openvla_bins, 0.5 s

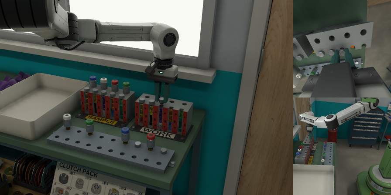R 55 2 1148, -2 90 44, 93 18 -33, 20. Base. Camera 1434, 2 -90 -44

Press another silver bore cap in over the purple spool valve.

128 139 133 128 128 128 28 128 128 128
